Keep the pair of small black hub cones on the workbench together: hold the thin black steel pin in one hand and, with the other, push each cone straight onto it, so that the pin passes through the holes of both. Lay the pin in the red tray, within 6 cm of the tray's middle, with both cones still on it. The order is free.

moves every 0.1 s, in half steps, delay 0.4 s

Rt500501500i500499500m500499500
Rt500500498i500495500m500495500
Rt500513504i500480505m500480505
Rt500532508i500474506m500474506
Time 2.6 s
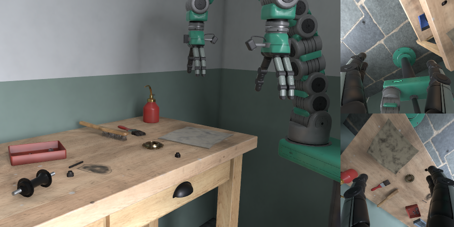C510 R524519571500600500521500402126t500425646i512574647m488574647e585439583 L569523475500600500478500598126t500575645i512426647m488426647e629440486

Rt500532507i500474504m500474504
Rt500537502i500475501m500475501
Rt500539495i500481499m500481499
Rt500539490i500485498m500485498
Rt500537484i500489497m500489497
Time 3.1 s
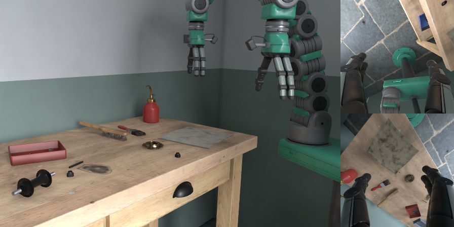C510 R524519571500600500521500402103t500438649i512558651m488558651e585439583 L569523475500600500478500598126t500575645i512426647m488426647e629440486

Rt500534479i500491497m500491497
Rt500530474i500493496m500493496
Rt500520475
Rt500511480
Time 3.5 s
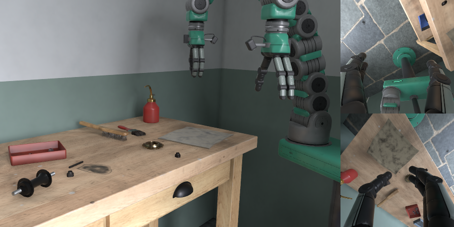C510 R524519571500600500521500402029t500486649i512532651m488532651e585439583 L569523475500600500478500598126t500575645i512426647m488426647e629440486

Rt500503485
R494504492500502502500t500501494
R486508482499506504500t500500495
R469516466497514505500t500500495
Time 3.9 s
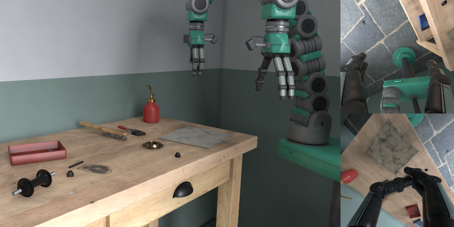C510 R524519571500600500521500402000t500525620i512522647m488522647e585439583 L569523475500600500478500598126t500575645i512426647m488426647e629440486

R452526448496522509500
R438534430493528511500t500500495
R431538423493530513500
R429540422491532514500
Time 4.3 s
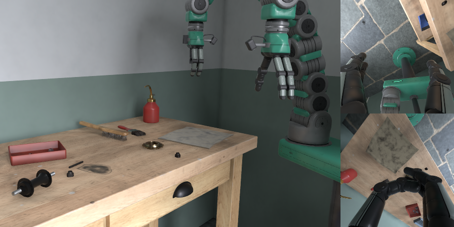C510 R523519569499600500520500402000t500527608i512522646m488522646e585440582 L569523475500600500478500598126t500575645i512426647m488426647e629440486

R430538420490532516500t500499500
R426538420490532516500t500500501
R426538418488530516500
R426536420486530515500t500501502
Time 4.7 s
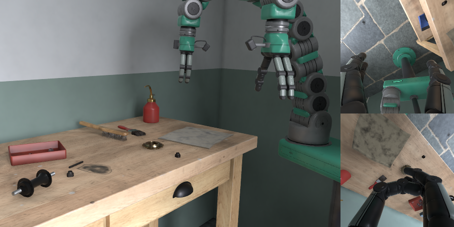C510 R512526556493600497502497400000t500527602i512522646m488522646e577445574 L569523475500600500478500598126t500575645i512426647m488426647e630440487

R428540422486532515500t500500502
R428542422486532515500t500500502
R428536420484530515500t500500502
R428538420484530515500
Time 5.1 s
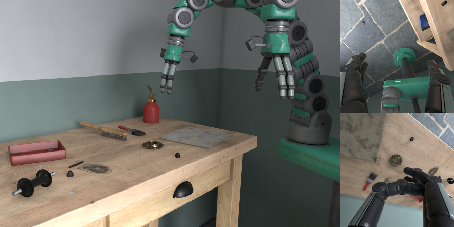C510 R497533539483598494481490402000t500527602i512522646m488522646e568452563 L569523475500600500478500598126t500575645i512426647m488426647e629440487

R428540420482530514500
R426540418482530514500
R426538422480530514500
R428540420481530512500
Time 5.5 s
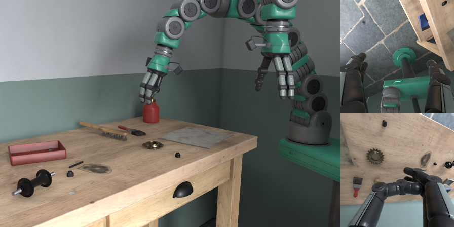C510 R483541523473596490461479410000t500528605i512522646m488522646e559462553 L569523475500600500478500598126t500575645i512426647m488426647e630440487

R426540420481528512500
R428540420480528514500
R428538422478528514500
R429540422477526511500
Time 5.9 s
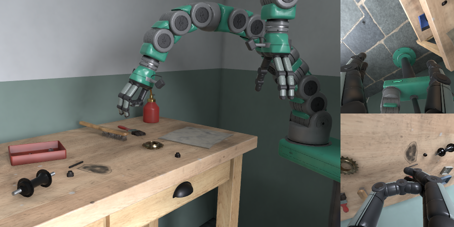C510 R469549506464592486445467423000t500528605i512522646m488522646e550475544 L569523475500600500478500598126t500575645i512426647m488426647e630440487

R432542427477524511500e464590449
R437548434478526514500e476586441
R445562444478526514500e485584449
R451570462479524512500e487576468 L500500500
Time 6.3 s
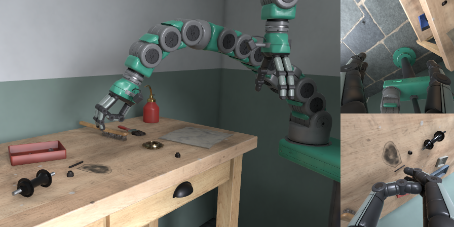C510 R454556489455588483434454440000t500528605i512522646m488522646e540492535 L569523475500600500478500598126t500575645i512426647m488426647e630440487

R467556474483516511500
R482538490490510506500 L500500500
R493516496495504505500
hold
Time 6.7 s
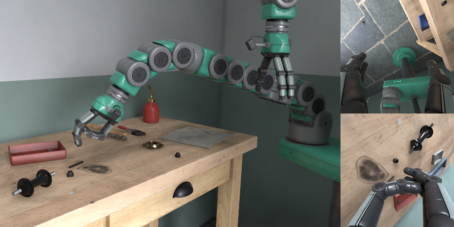C510 R442566476447583480427444460000t500528605i512522646m488522646e533513524 L569523475500600500478500598126t500575645i512426647m488426647e629440487

hold
hold
R493512496t500500499
R485524494
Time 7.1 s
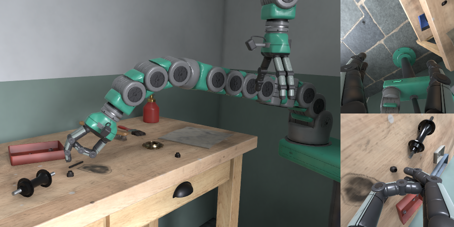C510 R438575472443579478427438471000t500528605i512522646m488522646e532521521 L569523475500600500478500598126t500575645i512426647m488426647e629440487

R485538493
R489542495
R493536496e500526490 L500500498
R498532500t500500501
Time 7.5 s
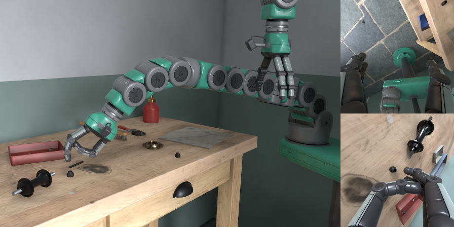C510 R437575472442578477427438471000t500528605i512522646m488522646e532521521 L569523475500600500478500598126t500575645i512426647m488426647e629440487

R508520502
R517506508t500500499
R523498507t500500499
R528500511500500498500 L500500500
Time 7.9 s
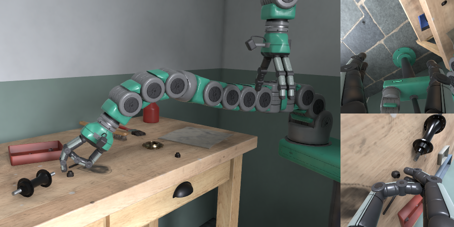C510 R435582471442578477427438471000t500528604i512522646m488522646e530532520 L569523475500600500478500598126t500575645i512426647m488426647e629440486

R534500514
R538500515t500500501
R543496518501502496500
R549498519
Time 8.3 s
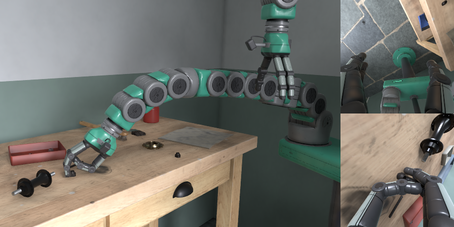C510 R438585472441578477428437471000t500528604i512522646m488522646e533523520 L569523475500600500478500598126t500575645i512426647m488426647e629440486

R555498521501500496500t500500499
R559502520t500500499
R559498520503500497500
R559500522
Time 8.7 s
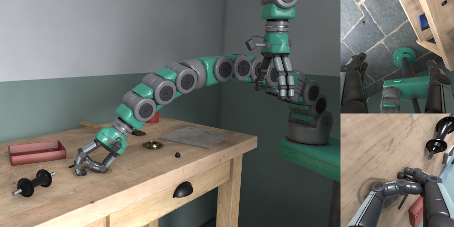C510 R445585475442578477427438472000t500528605i512522646m488522646e538512522 L569523475500600500478500598126t500575645i512426647m488426647e629440486

R559498522501500494500t500500501
R557498521
R557498519
R559500522503500497500t500500499
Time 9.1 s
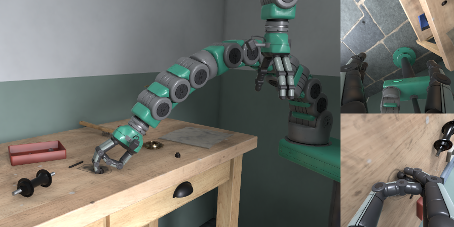C510 R457585479443579478427438471000t500528604i512522646m488522646e545502525 L569523475500600500478500598126t500575645i512426647m488426647e629440486

R557500519t500500499
R559500522501500496500
R557498521501500496500
R559500520501500494500t500500501
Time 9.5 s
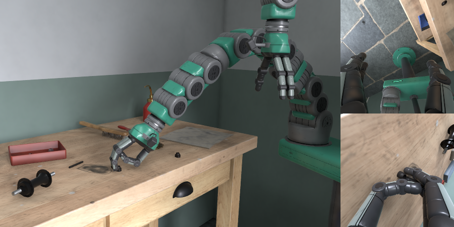C510 R469585485444580478426440471000t500528605i512522646m488522646e553494528 L569523475500600500478500598126t500575645i512426647m488426647e629440486

R558496517
R557500519
R551502518503500497500t500500499
R544500514t500499499
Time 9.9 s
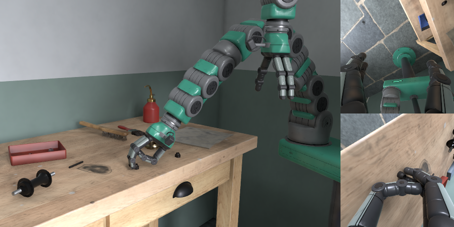C510 R481585489445580478425441471000t500528604i512522646m488522646e561488529 L569523475500600500478500598126t500575645i512426647m488426647e629440486

R537498510t500500499
R529498509
R521500507501500496500t500500501
R513498505
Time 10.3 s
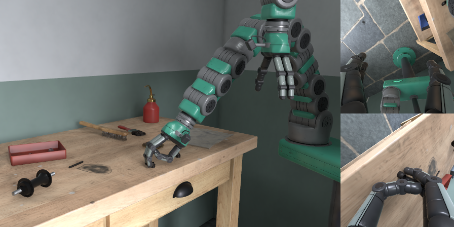C510 R493585494446581479424442470000t500528605i512522646m488522646e570483530 L569523475500600500478500598126t500575645i512426647m488426647e629440486

R500488502
R486474497t500500499
R469458493500502500500
R451450491500504500500
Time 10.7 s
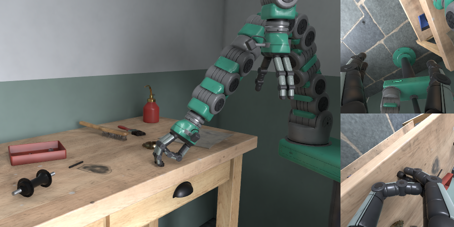C510 R499584496446582479424442470000t500528604i512522646m488522646e574481531 L569523475500600500478500598126t500575645i512426647m488426647e629440486

R425458495500508500500
R406472499500510500500t500500501
R393480500500512500500t500500502
R392480498500514502500
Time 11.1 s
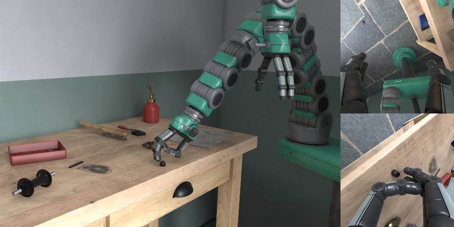C510 R497580495447582479423443470000t500528604i512522646m488522646e573478533 L569523475500600500478500598126t500575645i512426647m488426647e629440486

R390488497500514502500t500500499
R391492500502514502500t500500499
R397502501502512502500
R404504499499512504500
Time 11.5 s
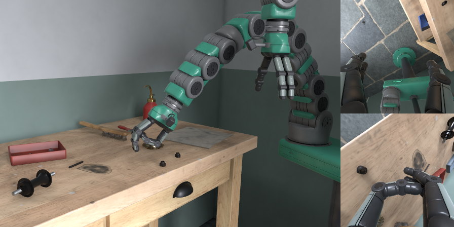C510 R479572495447583483420445475000t500527604i512522646m488522646e561480534 L569523475500600500478500598126t500575645i512426647m488426647e629440487

R414508499499512504500
R426514500499510504500t500500501
R434514499499508504500
R443512499499506504500t500500499
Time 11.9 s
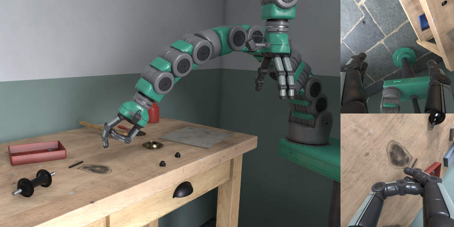C510 R457571494447584489418446482000t500528604i512522646m488522646e546491531 L569523475500600500478500598126t500575645i512426647m488426647e630440487

R456512496501504504500t500500499
R472508496
R486504497499502504500
Rt500500501
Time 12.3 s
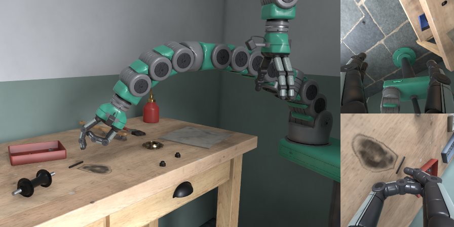C510 R441572494446584492417445489000t500528605i512522646m488522646e535505529 L569523475500600500478500598126t500575645i512426647m488426647e629440487

hold
hold
Rt500500499
R498502498t500500499
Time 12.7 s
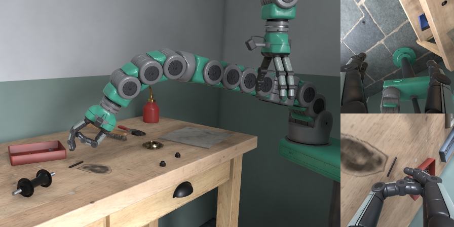C510 R435574494445583494417444491000t500528604i512522646m488522646e530516527 L569523475500600500478500598126t500575645i512426647m488426647e629440486

R493514494
R487528493
R487540495t500500501
R489536495
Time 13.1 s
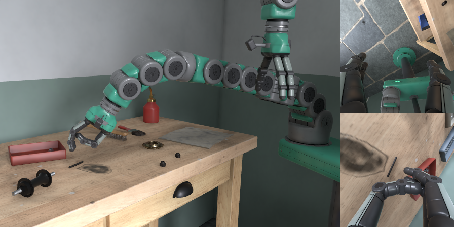C510 R435574494444583494418444491000t500528605i512522646m488522646e530516527 L569523475500600500478500598126t500575645i512426647m488426647e629440486

R497536497
R506530499t500500499
R516516502t500500499
R520504501
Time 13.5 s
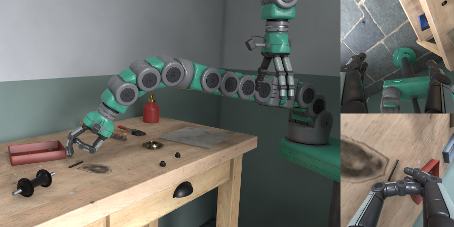C510 R433579493445583494417444491000t500528604i512522646m488522646e528523526 L569523475500600500478500598126t500575645i512426647m488426647e629440486

R522496501
R524500501t500500501
R530498503500500498500
R534498504501498496500
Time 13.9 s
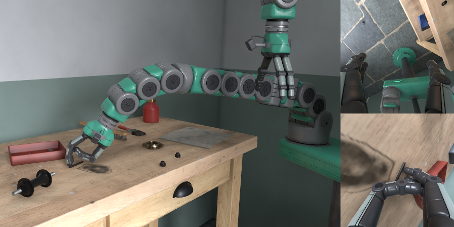C510 R434585492444583494418444491000t500528604i512522646m488522646e529522526 L569523475500600500478500598126t500575645i512426647m488426647e629440486

R542498505501494494500t500500499
R549498509500490492500t500500499
R557496511500488492500
R560498516502486492500
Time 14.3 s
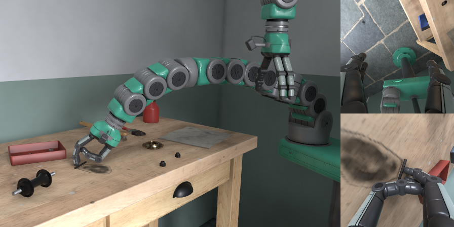C510 R439585493444583494418444491000t500528604i512522646m488522646e533514526 L569523475500600500478500598126t500575645i512426647m488426647e629440486

R564498517502484490500t500500501
R562500518502482490500
R561496520502482490500
R561500522502484490500t500500499
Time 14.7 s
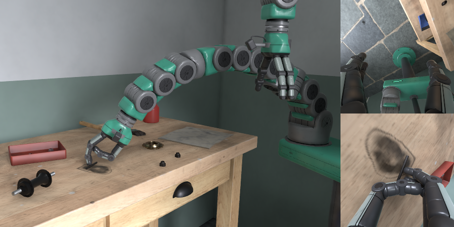C510 R449585495447584491417446486000t500528604i512522646m488522646e538504529 L569523475500600500478500598126t500575645i512426647m488426647e629440486

R559496522502486490500t500500499
R555498521502488490500
R547500519502492492500
R538500515501496494500t500500501
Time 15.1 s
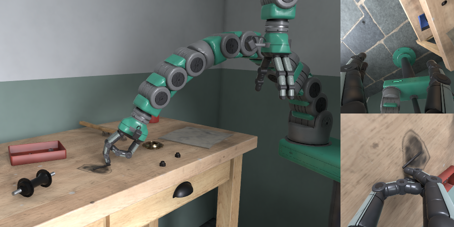C510 R462584499453587486417451475000t500528605i512522646m488522646e544494535 L569523475500600500478500598126t500575645i512426647m488426647e629440486

R528498513501500494500
R523500509
R509496504t500500499
R496488499t500500499
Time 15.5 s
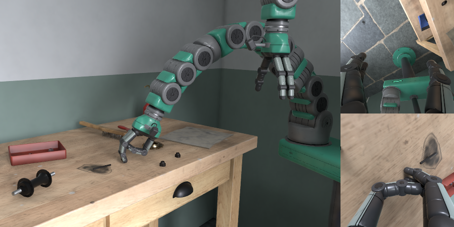C510 R473584503458589484417455468000t500528604i512522646m488522646e549488540 L569523475500600500478500598126t500575645i512426647m488426647e629440486

R483470494500500498500
R472456496
R448452504499498504500t500500501
R422458517498498508500
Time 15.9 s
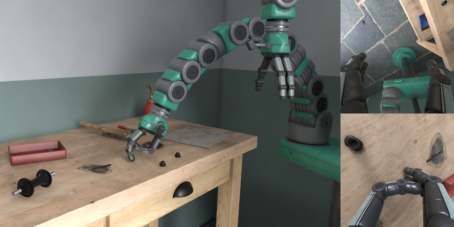C510 R478583505460590484416457467000t500528604i512522646m488522646e552485541 L569523475500600500478500598126t500575645i512426647m488426647e629440486

R406468526497498512500
R395470529495498513500t500500499
R392478533494496515500t500500499
R392488533494496515500
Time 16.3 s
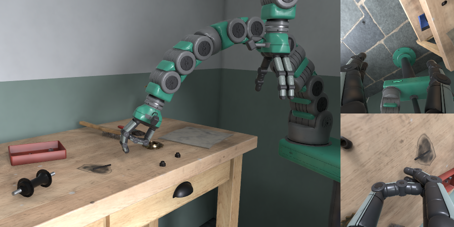C510 R472576505460590484416457467000t500528604i512522646m488522646e549484542 L569523475500600500478500598126t500575645i512426647m488426647e629440486

R392492533494498517500
R392504531494498515500t500500501
R396508532494498515500
R405512530496498516500
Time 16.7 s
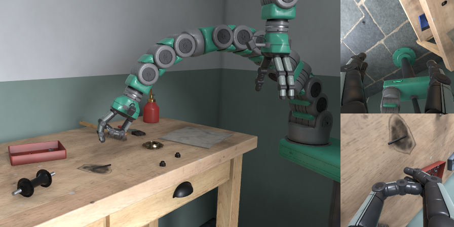C510 R451570510455587480420451467000t500528604i512522646m488522646e539490546 L569523475500600500478500598126t500575645i512426647m488426647e630440486

R430514521497498514500t500500499e459570519
R452510512t500500499
R474504506
R490504498499500504500
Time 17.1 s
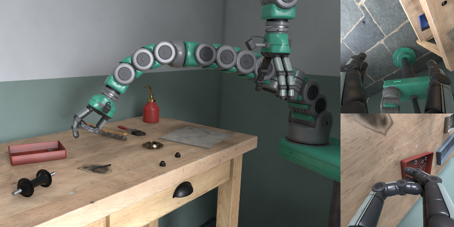C510 R429569515448582476425443467000t500528604i512522646m488522646e526506549 L569523475500600500478500598126t500575645i512426647m488426647e629440487

Rt500500501
hold
hold
Rt500500499
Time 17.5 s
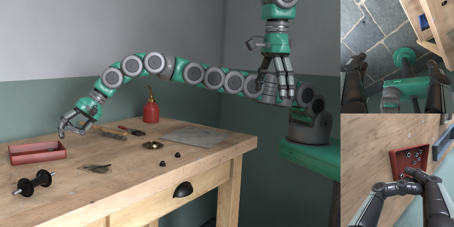C510 R419572518445579475428439467000t500528604i512522646m488522646e519520551 L569523475500600500478500598126t500575645i512426647m488426647e630440486

Rt500499499
Rt500500499
hold
Rt500500501
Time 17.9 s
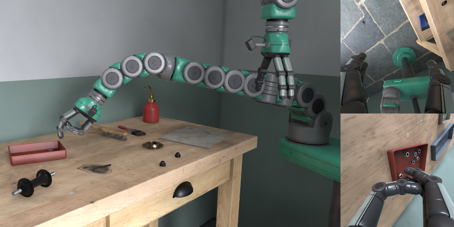C510 R418571518443578475429438467000t500528604i512522646m488522646e519519551 L569523475500600500478500598126t500575645i512426647m488426647e629440486

Rt500500502
hold
R498506500t500500499
R492518498t500500499
R488532497
R486542497
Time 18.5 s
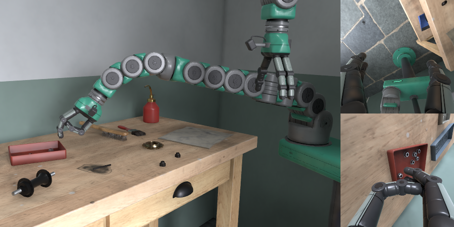C510 R418571518443578475429438467000t500528604i512522646m488522646e519519551 L569523475500600500478500598126t500575645i512426647m488426647e629440486

R490544500t500500501
R498534502
R507518504
R517508506t500500499
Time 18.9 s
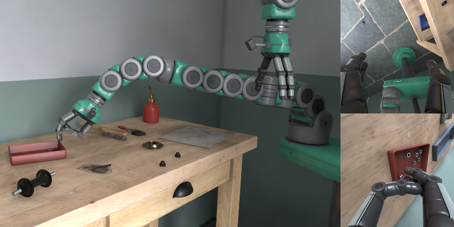C510 R417574518444579474429438467000t500528604i512522646m488522646e518524551 L569523475500600500478500598126t500575645i512426647m488426647e629440486

R523502509t500500499
R531498509501502496500m500499500
R539500511502502492500m500498501
R544498514504502493500t500500501
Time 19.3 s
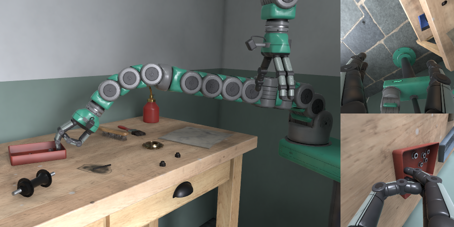C510 R417582518443578474429438467000t500528605i512522646m488522646e518526551 L569523475500600500478500598126t500575645i512426647m488426647e629440486

R549498517504502493500
R555498519505504489500m500498499
R557496519503504488500t500500499m500499499
R557498519505504489500m500501499
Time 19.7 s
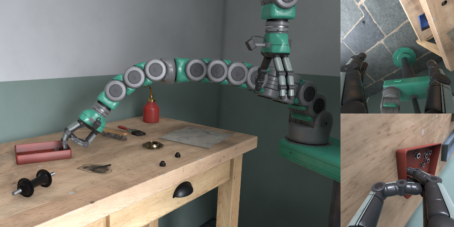C510 R422582520444579475428439468000t500528604i512522646m488522647e522515552 L569523475500600500478500598126t500575645i512426647m488426647e629440486

R559498520505502489500
R559498520505502489500
R559498520503502488500t500500501
R557498519503500488500m500499500
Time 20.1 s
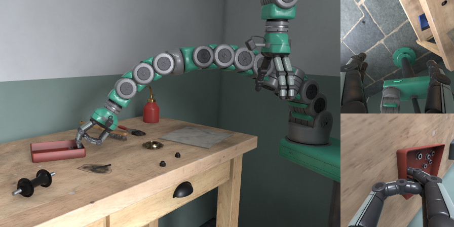C510 R433582524448583478424444468000t500528605i512522646m488521647e528504555 L569523475500600500478500598126t500575645i512426647m488426647e629440486

R559500520505500489500
R557496519505500489500t500500499i500499501
R555498519505500489500t500500499
R546500515502500490500i500499500
